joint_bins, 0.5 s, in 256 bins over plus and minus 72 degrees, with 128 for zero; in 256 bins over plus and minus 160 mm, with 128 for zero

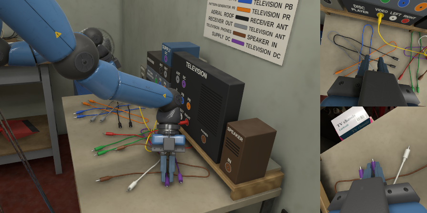R joints -16 30 35 -24 -86 134, 508 -188 798, -19 -48 -86, -93 36 0, 12. L joints 11 -6 106 5 -76 -12, 489 277 904, 42 0 -91, -1 -100 0, 27. Torso joints 785. Base. Camera 236 -730 1308, 36 83 -43, 92 -38 5

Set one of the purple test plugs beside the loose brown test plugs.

131 115 162 134 116 117 0 128 128 128 128 128 128 74 128 128 128 128
